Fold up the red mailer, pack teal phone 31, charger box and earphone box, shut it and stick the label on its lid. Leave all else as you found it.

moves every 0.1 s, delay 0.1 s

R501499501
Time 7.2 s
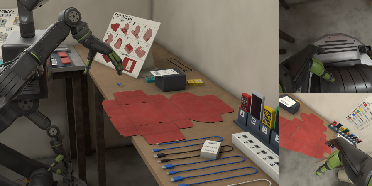C520 R468614612501600500599499511096t515488623i521606624m504606625r487607622l472604602e400608563 L398785718472573438420446473096t515512623i521394624m504394625r487393622l472395602e337686753

R501498501 L500498500
R501494501e500496500 L500494500e500495500
R501489502e501490500 L501489501e500489500
R501483502e502486500 L500484501e501484500
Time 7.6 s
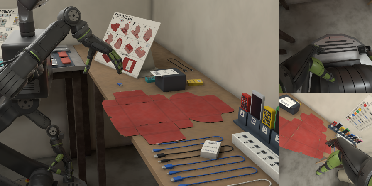C520 R468613612501600500599499511096t515488623i521606624m504606625r487607622l472604602e400607563 L398784718472573438420447473096t515512623i521394624m504394625r487393622l472395602e336685753

R502480502e500481500 L500480501e500480500
R502475501e498475500 L500476500e498477500
R501473501e497472501 L500474500e497477499
R501475501e499477500 L500476500e498478499
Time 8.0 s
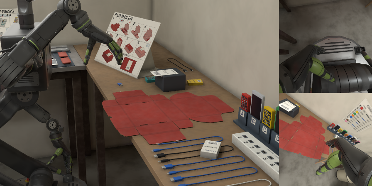C520 R468603612501600500599499511096t515488623i521606624m504606625r487607622l472604602e399597563 L398774718472573438420447473096t515512623i521394624m504394625r487393622l472395602e336677753

R501478501e501481500 L501478501e500479500
R501479501e501482500 L501479501e501479500
R501479502e501481500 L501479501e500479500
R501478502e500479500 L501478500e499479500
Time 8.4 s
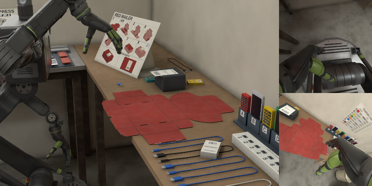C520 R468595611501600500599499511096t515488623i521606624m504606625r487607622l472604602e399587563 L398766718472573438420447473096t515512623i521394624m504394625r487393622l472395602e336668753

R501479502e500480500 L500479500e500480500
R501478501e500480500 L500479501e500479500
R501477501e501480500 L500478501e500479500
R501479501e501481500 L501479500e500479500
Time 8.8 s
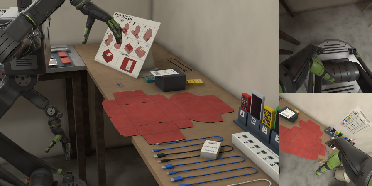C520 R468584612501600500599499511096t515488623i521606624m504606625r487607622l472604602e398578563 L398755718472573438420447473096t515512623i521394624m504394625r487393622l472395602e335659753

R501480502e501481500 L500480500e500479500
R501478502e501480500 L501479501e500479500
R501478501e501480500 L500479501e500479500
R501479501e501482500 L500480501e500479500
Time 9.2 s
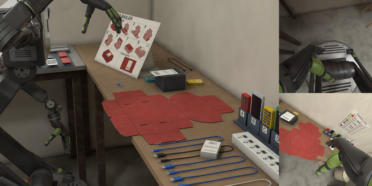C520 R468575612501600500599499511096t515488623i521606624m504606625r487607622l472604602e398569563 L398746718472573438420447473096t515512623i521394624m504394625r487393622l472395602e335650753

R502479501e501481500 L500480500e500479499
R502479502e501480500 L501478500e500479499
R501479502e501480500 L501478500e500479500
R501479502e501481500 L501479501e500479500
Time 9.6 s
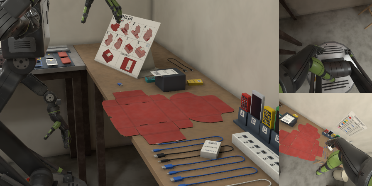C520 R468568612501600500599499511096t515488623i521606624m504606625r487607622l472604602e398560563 L398739718472573438420447473096t515512623i521394624m504394625r487393622l472395602e335641753

R501481501e503485499 L500482501e502481500
R501485501e506491498 L500486501e504482500
R501491501e504496499 L501492500e503489500
Re501498500 L501497500e501496500
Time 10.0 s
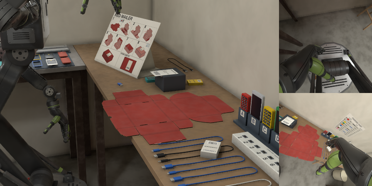C520 R468559612501600500599499511096t515488623i521606624m504606625r487607622l472604602e400553563 L398731718472573438420447473096t515512623i521394624m504394625r487393622l472395602e336632753

hold
L500498501
hold
L500499501
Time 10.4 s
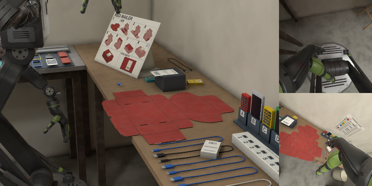C520 R468559612501600500599499511096t515488623i521606624m504606625r487607622l472604602e400553563 L398730718472573438420447473096t515512623i521394624m504394625r487393622l472395602e337631753

hold
B501495501
B502487504
B503479506
B503471509
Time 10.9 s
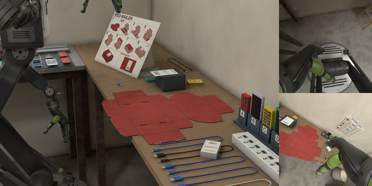C520 R468559611501600500599499512096t515488623i521606624m504606625r487607622l472604602e401553561 L398730717472573437420447473096t515512623i521394624m504394625r487393622l472395602e337631750

B504464511
B506457513
B507451514
B507447515
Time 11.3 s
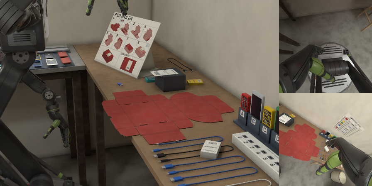C520 R475559598501600500599499515096t515488623i521606624m504606625r487607622l472604602e409553547 L401730702474573437421447471096t515512623i521394624m504394625r487393622l472395602e339631735

R502500500 B508444516
B508442517
B508440518
B508440518
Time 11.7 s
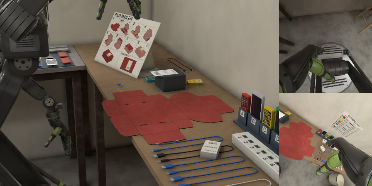C520 R486559580501600500598499519096t515488623i521606624m504606625r487607622l472604602e422553525 L407730680477573436422447467096t515512623i521394624m504394625r487393622l472395602e343631709

B508442517
B508445516
B507448515
B506453514
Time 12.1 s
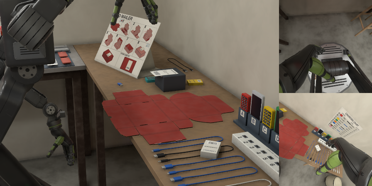C520 R498559561501600501597499525096t515488623i521606624m504606625r487607622l472604602e437552504 L414730657481573435424447463096t515512623i521394624m504394625r487393622l472395602e349631683

B506459512
B505466510
B503473508
B502481506
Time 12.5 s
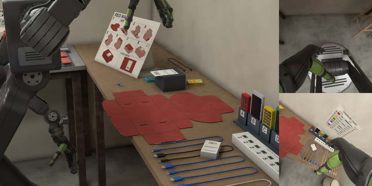C520 R507559547501600500596499528096t515488623i521606624m504606625r487607622l472604602e448552488 L420730641483573434426447460096t515512623i521394624m504394625r487393622l472395602e354631665

B502490503
hold
hold
hold
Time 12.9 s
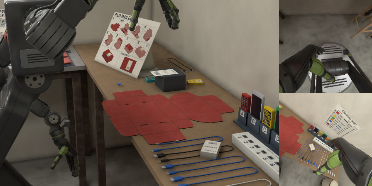C520 R510559544501600500596499529096t515488623i521606624m504606625r487607622l472604602e452551484 L422730636484573434426447459096t515512623i521394624m504394625r487393622l472395602e355631660

hold
hold
hold
hold
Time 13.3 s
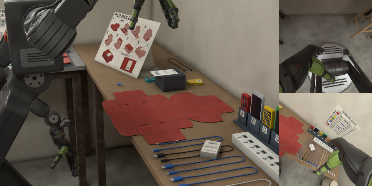C520 R510559544501600500596499529096t515488623i521606624m504606625r487607622l472604602e452553484 L422730636484573434426447459096t515512623i521394624m504394625r487393622l472395602e355631659

hold
hold
Li499500500m500505500r500501500
Li497500500m500529496r500518501l500506503
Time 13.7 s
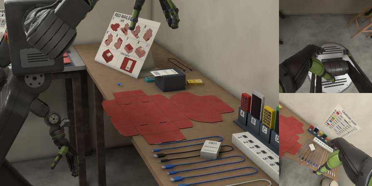C520 R510559544501600500596499529096t515488623i521606624m504606625r487607622l472604602e452552484 L422730636484573434426447459096t515512623i521394624m504394625r487393622l472395602e355631659

Li496500500m501553477r501547490l503533507
Li496500500m502552460r502562461l507560489
Li497500500m502530456r502543450l507556460
Lm501510472r501517459l503530455
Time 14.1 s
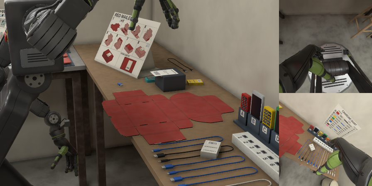C520 R510559544501600500596499529096t515488623i521606624m504606625r487607622l472604602e452553484 L422730636484573434426447459081t515512623i518395624m505438612r488429617l474418609e355631659

Lm500501489r501503484l500504471
Lm500501497r500500497l500499492
Lr500500498l501500498
Ri499500500m500495500r500499500 Lr500500496l501500497
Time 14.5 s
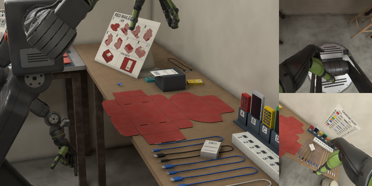C520 R510559544501600500596499529096t515488623i521606624m504606625r487607622l472604602e452553484 L422730636484573434426447459072t515512623i515396624m506456575r490460570l478461563e355631659

Ri497500500m500471496r500482501l500495503 Lr500500498l501500498
Ri495500500m501447477r501452490l503467506 Lr500500498l500500498
Rm502448460r502438461l507440489 Ll500500499
Ri497500500m502470456r502457449l507443460
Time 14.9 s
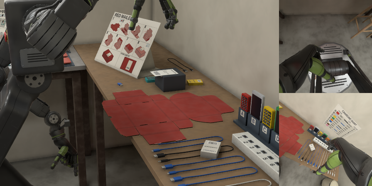C520 R510559544501600500596499529087t515488623i518605624m504574619r488583622l473593607e452553484 L422730636484573434426447459071t515512623i515396624m506457575r490460567l479461560e355631659

Rm501490472r501483462l502472455
Rm500499489r501498481
Rm500499497l500501489
Rr500500496l501500496
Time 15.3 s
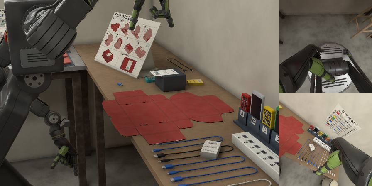C520 R510559544501600500596499529072t515488623i515605624m506544576r490540570l478539564e452553484 L422730636484573434426447459071t515512623i515396624m506457575r490460566l479461560e355631659

R501500502501500501500
R500502505503500502500
R500505509506500505500
R499508514509501508500
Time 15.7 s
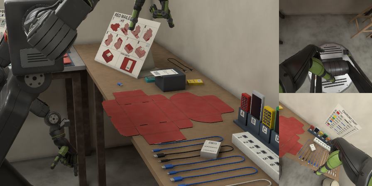C520 R510559545500600502596499529072t515488623i515605624m506543575r490540567l479539560e452553484 L422730636484573434426447459071t515512623i515396624m506457575r490460566l479461560e355631659

R497511518513501510500e504509500
R496512522516502513500e507515500
R495512527519502517500e510516501
R493512531522503521500e511515502
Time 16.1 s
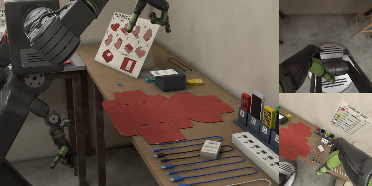C520 R508563551488598517596507529072t515488623i515605624m506543575r490540567l479539560e454557484 L422730636484573434426447459071t515512623i515396624m506457575r490460566l479461560e355631659

R491509534524504525500e511519503
R490505536525504529500e513521503
R490502538526505534500
R491497540526506539500e516524506
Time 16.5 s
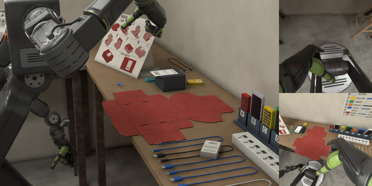C520 R503568567455573552589533531072t515488623i515605624m506543575r490540567l479539560e459564485 L422730636484573434426446459071t515512623i515396624m506457575r490460566l479461560e356631659

R492492540526505543500e519525510
R495487538524505548500e517524510
R500485536522504554500e517524512 L500499500
R507484535519502559500e520522515
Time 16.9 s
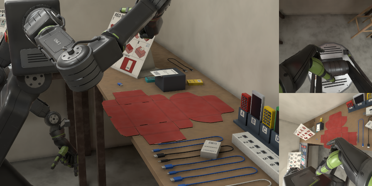C520 R498563585433510573559568545072t515488623i515605624m506543575r490540567l479539560e467575489 L422730636484573434426447459071t515512623i515396624m506457575r490460566l479461560e355631659

R514486534515500563500e520524517
R520489533511497566500e520523519
R525496535508494570500e520522522
R529506539504491572500e521522525
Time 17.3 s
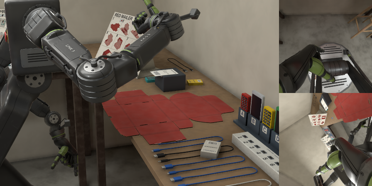C520 R504554599460438567486577562072t515488623i515605624m506543575r490540567l479539560e476585497 L422730636484573434426447459071t515512623i515396624m506457575r490460566l479461560e355631659

R531516544500487573500e521520527
R531527549497484574500e521518529
R531536552495486573500e520514529
R535541551492493567500e518510527
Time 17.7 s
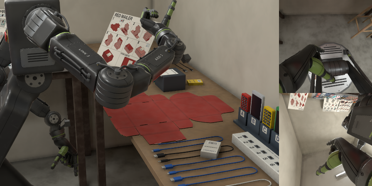C520 R520560617527430566417518553072t515488623i515605624m506543575r490540567l479539560e485593509 L422730636484573434426446459071t515512623i515396624m506457575r490460566l479461560e355631659

R539539543488501556500e514505522
R538534531486507544500e510501515
R535532520485510535500e508499511
R529534514484511531500e507499509
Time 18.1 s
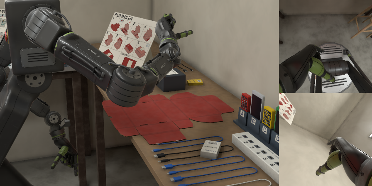C520 R538579636566482573429455554072t515488623i515605624m506543575r490540567l479539560e492596519 L422730636484573434426446459071t515512623i515396624m506457575r490460566l479461560e355631659

R522535510483510530500
R514537507482507529500
R507536504482506528500
R500536502483505527500e505499509
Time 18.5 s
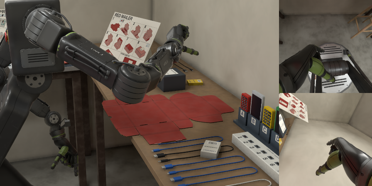C520 R548597641572532562461445574072t515488623i515605624m506543575r490540567l479539560e495595523 L422730636484573434426446459071t515512623i515396624m506457575r490460566l479461560e355631659

R492535501483504526500e505500510
R487533499483503524500e505498509
R483529497483501523500e505498509
R480526495484500522500
